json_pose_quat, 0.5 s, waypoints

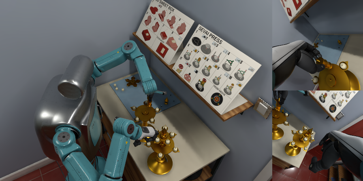R 428 -203 418, 0 0 -100, 90 44 0, 31, tips 16 15 107, 16 78 107, 6 43 74. L 447 180 319, 1 1 -100, 9 -100 -1, 24, tips 16 -27 124, 24 -65 125, 6 -66 125. Base. Camera 420 -787 1347, -4 70 -71, 100 5 -1
{"right": {"position": [0.428, -0.203, 0.418], "rotation": [0.001, 0.529, 0.849, -0.001], "gripper": 0.031, "thumb": [0.016, 0.015, 0.107], "index": [0.016, 0.078, 0.107], "middle": [0.006, 0.043, 0.074]}, "left": {"position": [0.447, 0.180, 0.319], "rotation": [0.004, -0.999, -0.043, -0.004], "gripper": 0.024, "thumb": [0.016, -0.027, 0.124], "index": [0.024, -0.065, 0.125], "middle": [0.006, -0.066, 0.125]}, "base": [0.000, 0.000, 0.000]}

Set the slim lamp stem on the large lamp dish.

{"right": {"position": [0.428, -0.203, 0.417], "rotation": [0.000, 0.531, 0.847, -0.002], "gripper": 0.030}, "left": {"position": [0.423, 0.134, 0.321], "rotation": [0.002, -0.990, -0.138, -0.001], "gripper": 0.010, "thumb": [0.019, -0.049, 0.117], "index": [0.022, -0.053, 0.122], "middle": [0.006, -0.057, 0.122]}, "base": [0.000, 0.001, 0.001]}
